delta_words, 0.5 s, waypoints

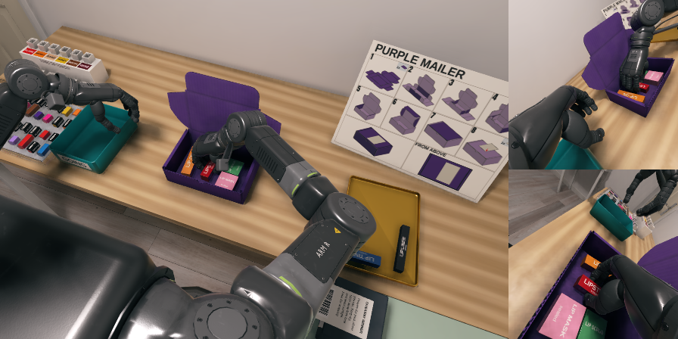R -111 730 503, 0 100 0, -94 0 33, 19, tips 15 30 124, 21 64 125, 4 64 125, -13 63 122, -27 61 110. L -319 611 558, 26 96 -10, -75 14 -65, 36, tips 15 -21 124, 21 -72 125, 4 -72 125, -12 -73 122, -28 -75 109. Base. Camera 754, 1 83 56, 100 -2 0

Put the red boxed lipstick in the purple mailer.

R down 3 tipaway 0 open 7t500496500i500504500m500504500r500503500l500503500 L right 0t500500500i500500500m500500500r500500500l500500500
